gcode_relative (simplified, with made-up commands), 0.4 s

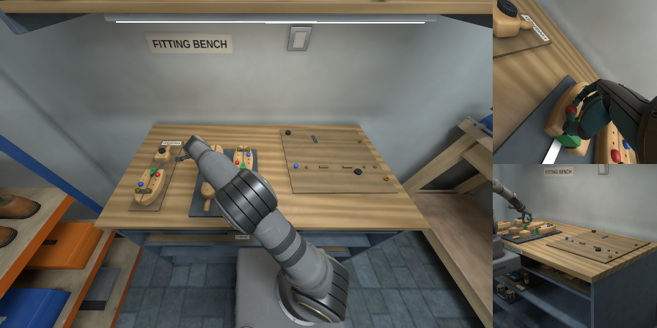R 513 332 59, 0 0 -100, 100 0 0, 8, tips 14 24 91, 16 51 92, 6 38 54. Base. Head 0 49. Camera 17 160 622, 65 0 -76, 0 -100 0

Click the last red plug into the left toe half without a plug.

G91 G1 X-0.4 Y0.0 Z-5.0 A0.0 B0.0 C0.0 S0.0
M100 (thumb) 0.1 1.1 -1.1
M100 (index) 0.4 -1.2 -0.8
M100 (middle) 0.0 0.0 -1.4
